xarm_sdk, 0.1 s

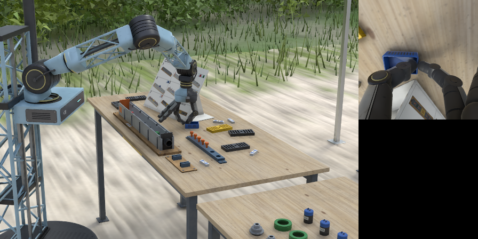R 639 403 36, -3 0 -100, -98 -18 3, 0, tips 0 -14 176, 30 122 159, 0 9 176, -30 126 155. Base. Camera 1033 -2410 925, -14 94 -30, 99 15 0
arm.set_servo_cartesian([638.8, 402.8, 36.3, 178.1, 0.1, -79.7])
arm.set_gripper_position(0)
arm.move_thumb(0.0, -14.3, 176.3)
arm.move_index(30.3, 122.5, 159.0)
arm.move_middle(0.0, 8.5, 176.0)
arm.move_ring(-30.3, 126.3, 155.3)
base.move(0.0, 0.0, 0.0)

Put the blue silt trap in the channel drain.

arm.set_servo_cartesian([638.8, 402.8, 36.2, 178.1, 0.1, -79.7])
arm.move_thumb(0.0, -5.0, 172.5)
arm.move_index(30.3, 126.4, 155.1)
arm.move_middle(0.0, -6.5, 169.3)
arm.move_ring(-30.3, 126.5, 155.2)
base.move(0.1, 0.0, 0.0)
